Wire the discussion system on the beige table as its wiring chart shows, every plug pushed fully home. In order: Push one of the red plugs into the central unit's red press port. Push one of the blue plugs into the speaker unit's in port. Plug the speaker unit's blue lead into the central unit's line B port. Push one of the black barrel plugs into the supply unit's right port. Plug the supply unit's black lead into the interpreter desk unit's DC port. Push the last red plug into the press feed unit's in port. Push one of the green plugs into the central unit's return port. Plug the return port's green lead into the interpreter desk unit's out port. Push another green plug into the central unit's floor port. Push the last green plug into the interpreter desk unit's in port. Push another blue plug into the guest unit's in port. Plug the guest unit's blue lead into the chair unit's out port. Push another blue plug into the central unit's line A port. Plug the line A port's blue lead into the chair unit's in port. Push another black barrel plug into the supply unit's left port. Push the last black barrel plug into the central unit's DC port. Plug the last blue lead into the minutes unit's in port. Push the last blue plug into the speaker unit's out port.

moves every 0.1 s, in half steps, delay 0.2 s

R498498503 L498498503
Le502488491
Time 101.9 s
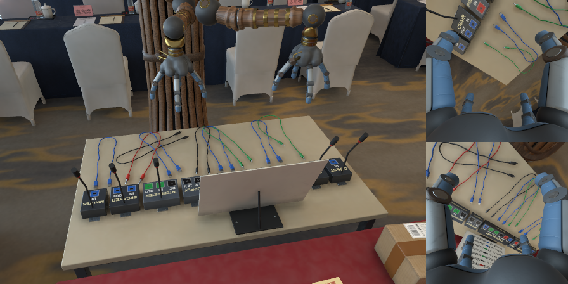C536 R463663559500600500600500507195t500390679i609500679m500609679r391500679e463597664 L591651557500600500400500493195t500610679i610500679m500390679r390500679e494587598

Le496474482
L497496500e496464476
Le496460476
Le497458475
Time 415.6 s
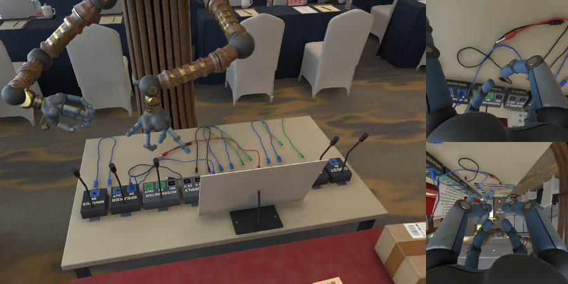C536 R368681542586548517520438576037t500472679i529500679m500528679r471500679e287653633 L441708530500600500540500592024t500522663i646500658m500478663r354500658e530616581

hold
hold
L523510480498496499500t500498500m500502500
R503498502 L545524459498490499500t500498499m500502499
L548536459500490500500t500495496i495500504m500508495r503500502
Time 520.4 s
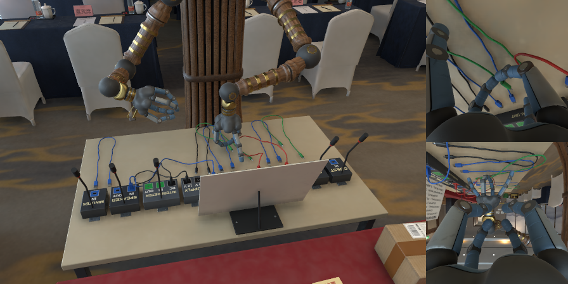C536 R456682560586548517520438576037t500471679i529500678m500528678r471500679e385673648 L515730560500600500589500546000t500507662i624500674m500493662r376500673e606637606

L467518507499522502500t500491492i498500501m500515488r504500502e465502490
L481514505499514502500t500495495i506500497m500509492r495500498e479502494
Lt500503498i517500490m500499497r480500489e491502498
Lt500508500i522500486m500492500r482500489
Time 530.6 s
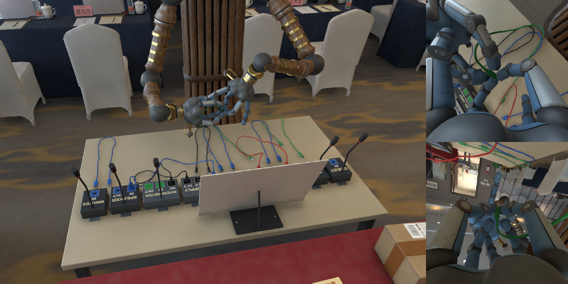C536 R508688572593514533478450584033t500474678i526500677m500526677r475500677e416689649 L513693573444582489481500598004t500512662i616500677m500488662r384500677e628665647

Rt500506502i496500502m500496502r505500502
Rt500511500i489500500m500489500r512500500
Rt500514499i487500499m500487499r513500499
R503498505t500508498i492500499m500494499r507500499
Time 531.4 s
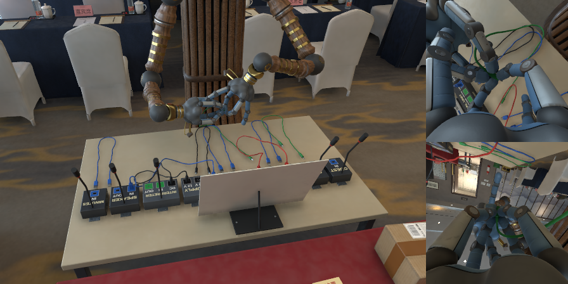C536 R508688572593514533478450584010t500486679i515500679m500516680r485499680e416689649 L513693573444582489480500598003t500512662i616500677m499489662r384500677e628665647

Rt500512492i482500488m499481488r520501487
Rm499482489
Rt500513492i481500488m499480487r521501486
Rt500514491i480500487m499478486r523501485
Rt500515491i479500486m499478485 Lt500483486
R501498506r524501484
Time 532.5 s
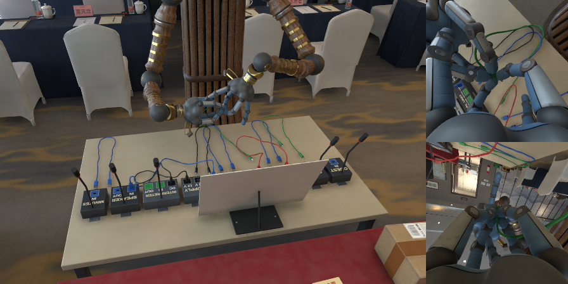C536 R508688572593514533478450584006t500488678i513499677m501514678r487499678e417689649 L513693573444582489481500598003t500512662i616500677m500489662r384500677e628665647

Lm500499500
Lt500501499m500498499
Lt500502499m500498499
Lt500504499m500496499
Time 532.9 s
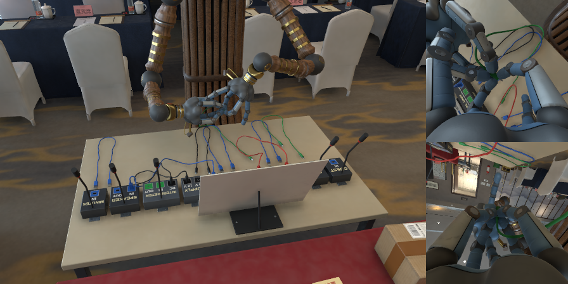C536 R508688572593514533478450584006t500488678i513500677m501514678r487499678e417689649 L513693573444582489481500598007t500514663i616500677m499487663r384500677e628665647

hold
Rt500510494i486501492m498484491r517501490
Rm498485491r516501490 Lm500499501
L503496502t500503500i509500496m500496501r492500496
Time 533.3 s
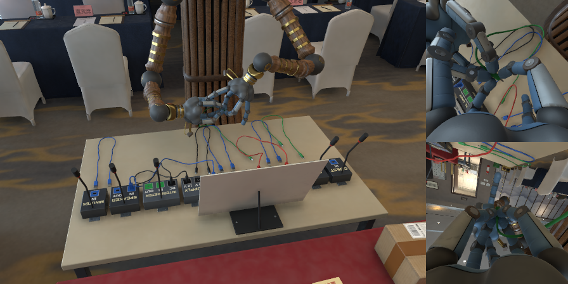C536 R508688572593514533478450584006t500488678i513500677m501514678r487499678e417689649 L513693573444582489481500598015t500518662i616500677m499484661r384500677e627665647

L511484509t500503501i517500491r483500491
R500498503502502501500 L519472515i521500487m501496501r483500490
R499498504509508505500 L520468523i517500488r484500489
R501500506519514508500 L516470531i513500490r486500489
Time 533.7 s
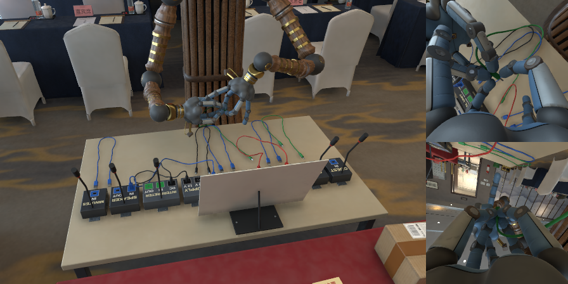C536 R508688572593514533477450584007t500488678i514500678m501514678r487499678e417689649 L514692574444582489481500598020t500521662i625500673m499481662r376500673e628665647

R499500504524518511500t500511493m498483489r518501489 L515472540i508500493r489500492
R501498506525518510500t500513492i483500489m498480487r520501487e524512534 L512474546i505500496r493500495e518496516
R499498507525518510500t500514491i479500486m499478486r523501485 L510476549i502500498e518496519
R499498504524518509500t500515491i477500485m499476485r525501484e499504530 L510478546i504500496e514498518
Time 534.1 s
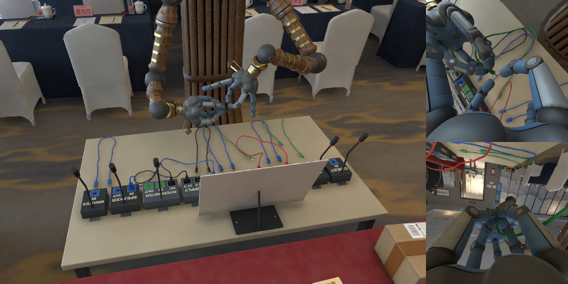C536 R508688572596515524491437577007t500488678i514500678m501514678r487499678e423693658 L518684581444582488480501598023t500521663i643500660m500479663r356500659e633664652

R499496504525518507500e467496525 L506486528r500500499
R498498506525518507500t500515490m499476484e446488523 Li504500496
R499500504526520505500e428480520 L498500503i503500497r497500497
R499500504525520504500e414470516 Lr497500497
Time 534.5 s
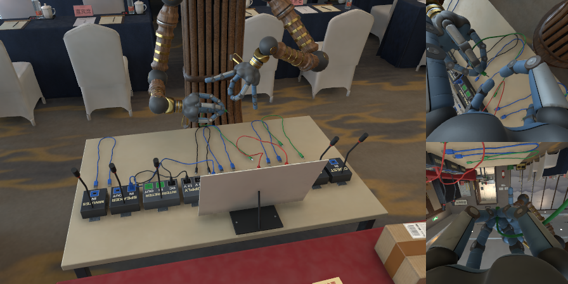C536 R508688573597517515504424565006t500488678i513500677m501514678r487499678e421693663 L520681589444582488480501598023t500521663i643500660m500479663r356500659e635664655

R498500506525520504500e410464511 Lr497500497
R498498506526520503500e417464508 Li503500497r497500497
R498498506526520500500e428464507 Lr497500497
R499498504526520500500r525501483e435464508 Lr497500497
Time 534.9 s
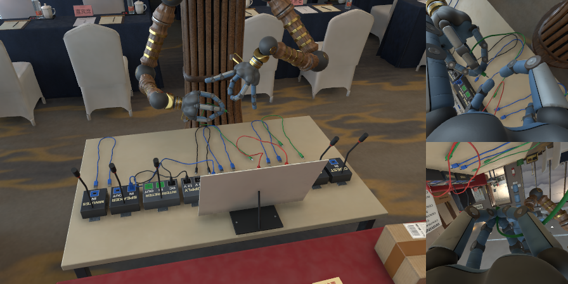C536 R508688573598520504516413547006t500488677i513500677m501514678r487499678e403687667 L520681589444582489480500598023t500521663i642500661m500479663r359500662e635664655

R499498504526520500500e444466507 Li503500497
R501496506523520500500t500516490e451470504 Lr494500494
R500498503513512500500 Li503500497
Re491494498 Li503500497
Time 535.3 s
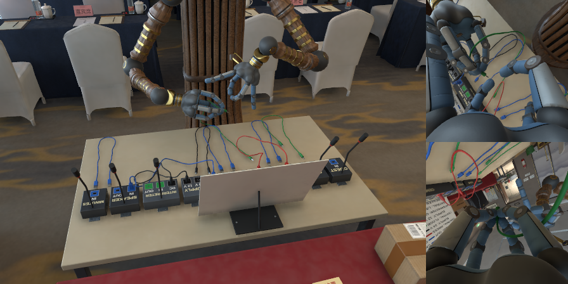C536 R508688573597521491522405523006t500488677i513500677m501514678r487499678e386677670 L520681589444582489481500598023t500521663i640500663m500479663r361500664e635664655

Rt500511494i484500490m499483490r518501489 Li503500497
R500498503500500500500t500510494 Li503500497
hold
R501498498500502503500i484500491r517501490 L503500502498502499500i505500496
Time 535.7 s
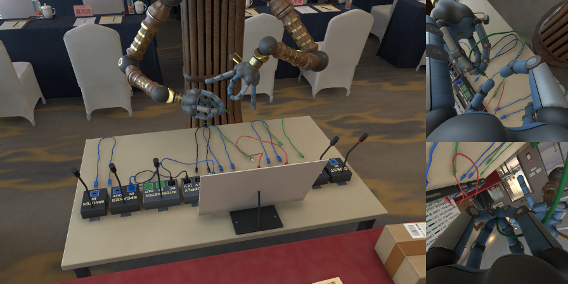C536 R508688573597521489523404519007t500488678i514500677m501514678r487499678e384676670 L520681589444582489481500598023t500521663i638500665m500479663r360500663e635664655

R505500481504508514500e469474458 L520504500493512492500i506500495
R508500461507514523500e444448420 L540508498488522486500i505500496
R510498452508516529500i483500490r518501489e452448409 L548510497488526483500i505500496
R511496450508518529500t500513492i481500488m499481488r520501487e476462417 L548512497488528483500i505500496
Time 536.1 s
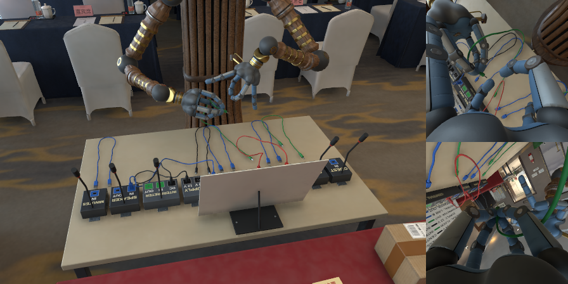C536 R508688571596526486528405516007t500488678i514500678m501514678r487499678e381674666 L521681589446583489485503599023t500521663i639500663m500479663r360500663e636662654

R511496450508520529500t500514491i479500486m499479486r523501485 L550510498488528483500i505500496
R510496452506520528500t500515491i478500486m499478486 L550510498488528483500
R510496452506520528500 L550510498488530483500
R510498449508522529500r524501485e550518440 L548510500491530483500
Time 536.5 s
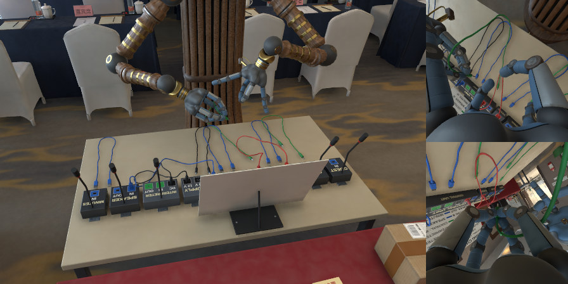C536 R510689558584549477551414504006t500488678i513500677m501514678r487499678e376665644 L534685587456589491510515598023t500521663i645500659m500479663r360500663e646652653

R511500447506524531500e558520436 L547512499491530483500i502500498
R510500449505524529500 L548512497492530484500
R510498449505522529500 L548510497492530484500
R510500449505522529500 L547510499494530482500i503500497
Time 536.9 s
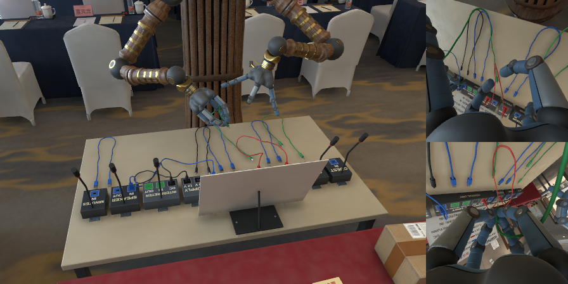C536 R512690546567567468568427490006t500488678i513500677m501514678r487499678e386667630 L545688587466594493535520592023t500521663i644500659m500479663r360500663e652644652

R510502449503524528500t500514491i479500486r523501485 L547510499495530483500
R508506445503524528500 L547510499495530483500e520458490
R506514441503524528500 L547512499495530483500e519456489
R501524434502524527500 L547512499497532485500
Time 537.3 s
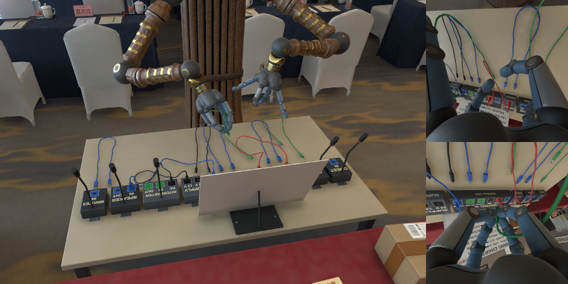C536 R513691534546580462579443476006t500488678i513500677m501514678r487499678e397662611 L556690586476597495558518580023t500521663i644500660m500479663r360500663e656635650

R496534431502522527500 L547510499497532485500
R493540428502522527500 L545510498498532483500
R494544434500522526500 L545510498500532484500
R494542439498518522500e556476452 L545510498501532486500
